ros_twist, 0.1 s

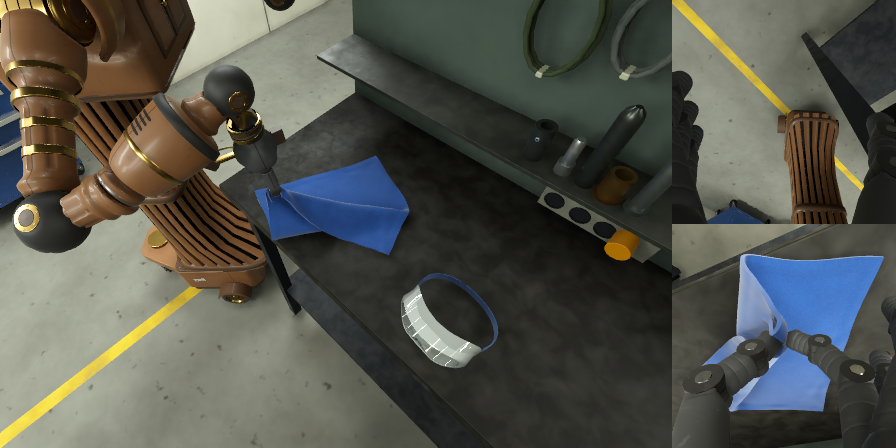R 409 -385 123, 7 1 -100, -47 88 -2, 2, tips 0 -11 145, 23 77 145, 0 8 147, -23 77 145. L 699 236 113, 0 0 -100, 0 -100 0, 126, tips 0 76 145, 23 -74 147, 0 -74 147, -23 -74 147. Camera 591 -870 696, -7 56 -83, 100 2 -7

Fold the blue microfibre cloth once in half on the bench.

right_twist: {linear: {x: -0.072, y: 0.086, z: -0.075}, angular: {x: -0.04, y: 0.02, z: 0.19}}
right_gripper: {position: 0.000}
right_thumb: {thumb_x: 0.000, thumb_y: 0.000, thumb_z: 0.000}
right_index: {index_x: 0.000, index_y: 0.000, index_z: 0.000}
right_middle: {middle_x: 0.000, middle_y: 0.000, middle_z: 0.000}
right_ring: {ring_x: 0.000, ring_y: 0.000, ring_z: 0.000}
left_twist: {linear: {x: 0.009, y: -0.009, z: 0.004}, angular: {x: 0.00, y: 0.00, z: -0.03}}
left_gripper: {position: 0.126}
left_thumb: {thumb_x: 0.000, thumb_y: 0.000, thumb_z: 0.000}
left_index: {index_x: 0.000, index_y: 0.000, index_z: 0.000}
left_middle: {middle_x: 0.000, middle_y: 0.000, middle_z: 0.000}
left_ring: {ring_x: 0.000, ring_y: 0.000, ring_z: 0.000}
